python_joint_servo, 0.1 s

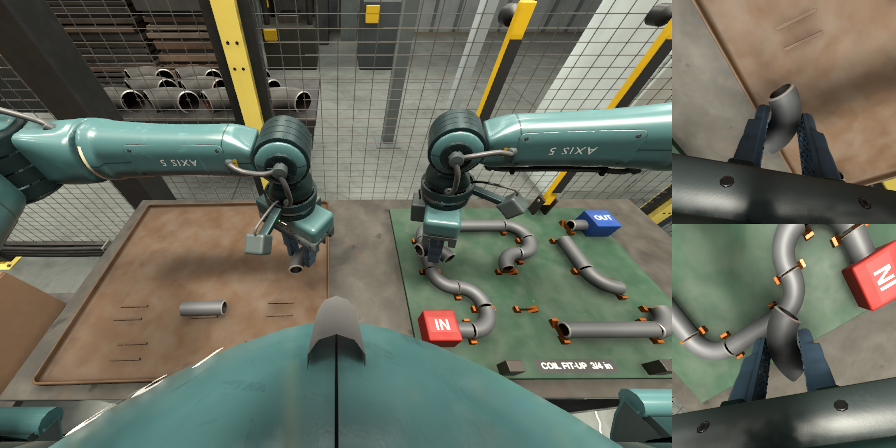R joints 100 43 -105 119 -86 89 4, 372 -178 101, -6 -16 -99, -95 32 0, 28. L joints 89 29 -91 117 -91 89 53, 359 62 101, -1 1 -100, 57 82 0, 28. Torso joints 337. Base. Head 0 49. Camera 107 0 471, 66 0 -75, 0 -100 0
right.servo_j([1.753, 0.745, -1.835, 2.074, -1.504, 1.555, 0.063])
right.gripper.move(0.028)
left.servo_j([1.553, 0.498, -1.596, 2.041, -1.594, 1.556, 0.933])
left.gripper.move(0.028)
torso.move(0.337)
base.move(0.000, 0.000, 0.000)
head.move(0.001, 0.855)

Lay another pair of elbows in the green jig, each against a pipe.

right.servo_j([1.759, 0.899, -1.855, 2.097, -1.574, 1.562, -0.234])
right.gripper.move(0.001)
left.servo_j([1.537, 0.322, -1.590, 2.000, -1.607, 1.553, 1.303])
left.gripper.move(0.001)
